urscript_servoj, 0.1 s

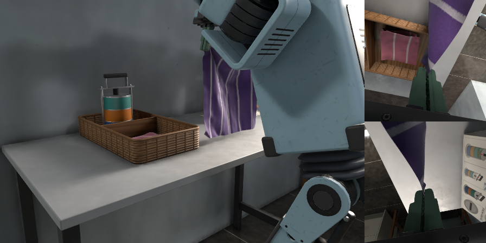R joints 150 40 -105 129 121 -96 -7, 316 -196 333, -1 -25 -97, 100 -2 0, 2. L joints 148 20 -102 119 124 -91 -1, 319 88 330, 1 25 -97, -100 2 0, 2. Torso joints 469. Base. Camera -365 800 304, 73 -65 -22, -67 -74 0
servoj([2.6094, 0.6977, -1.8304, 2.2468, 2.1086, -1.6763, -0.1190]) # right
rq_move(251) # right
servoj([2.5792, 0.3487, -1.7842, 2.0710, 2.1630, -1.5804, -0.0150]) # left
rq_move(251) # left
set_torso([0.469])
set_base([0.000, 0.000, 0.0000])

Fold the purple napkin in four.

servoj([2.6164, 0.7001, -1.8232, 2.2498, 2.1219, -1.6824, -0.1172]) # right
rq_move(255) # right
servoj([2.5842, 0.3471, -1.7769, 2.0695, 2.1736, -1.5864, -0.0118]) # left
rq_move(255) # left
